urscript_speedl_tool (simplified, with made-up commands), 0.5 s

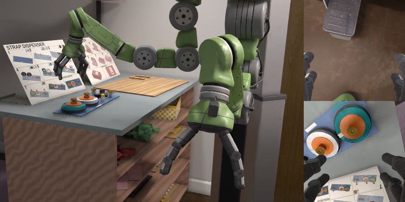R -349 279 1565, -22 94 26, -76 0 -65, 90, tips 19 -53 146, 18 53 147, -18 53 147, -18 -53 147. L 108 316 666, -15 91 -39, -98 -8 20, 126, tips 18 74 147, 18 -74 147, -18 -74 147, -18 74 147. Base. Camera 449, 1 24 97, 100 -3 0

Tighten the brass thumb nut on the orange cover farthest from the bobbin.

halt
